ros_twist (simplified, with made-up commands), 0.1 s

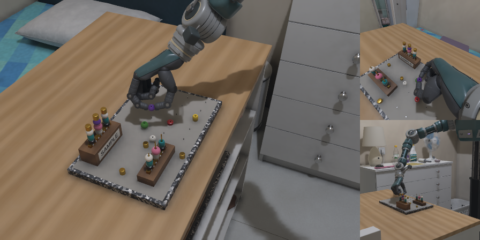R 596 -89 62, -15 42 -89, 94 35 0, 4, tips 18 32 106, 19 58 108, 6 43 70, -10 41 62, -21 40 56. Base. Camera 276 401 571, 33 -66 -68, -90 -45 -1

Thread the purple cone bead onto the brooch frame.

twist: {linear: {x: -0.109, y: 0.178, z: 0.065}, angular: {x: 0.00, y: 0.00, z: 0.70}}
gripper: {position: 0.001}
thumb: {thumb_x: 0.000, thumb_y: 0.000, thumb_z: 0.000}
index: {index_x: 0.000, index_y: 0.000, index_z: 0.000}
middle: {middle_x: 0.000, middle_y: 0.000, middle_z: 0.000}
ring: {ring_x: 0.000, ring_y: 0.000, ring_z: 0.000}
little: {little_x: 0.000, little_y: 0.000, little_z: 0.000}
cmd_vel: {linear: {x: 0.000, y: 0.000}, angular: {z: 0.00}}
